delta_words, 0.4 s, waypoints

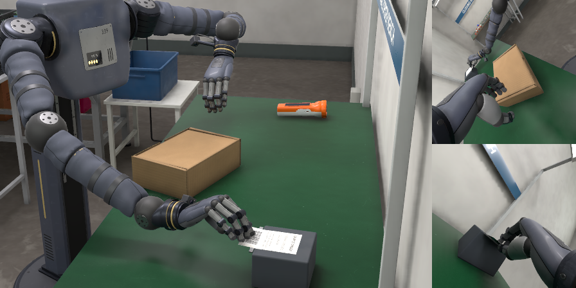R 55 637 1104, 74 45 -49, 45 -88 -13, 0, tips 16 42 124, 22 54 126, 4 53 124, -12 50 122, -28 50 109. L -4 562 1709, 9 99 -6, 38 2 92, 50, tips 15 -15 124, 21 -79 126, 4 -80 126, -13 -80 122, -27 -82 109. Base. Camera 1478, 0 37 93, 100 1 0

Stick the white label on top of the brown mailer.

R left 4 up 42 away 1 tipaway 2 tipleft 5t501516494i498489496m500497498r500497499l500500500 L right 0 open 1t500500500i500500499m500499500r500500500l499500500
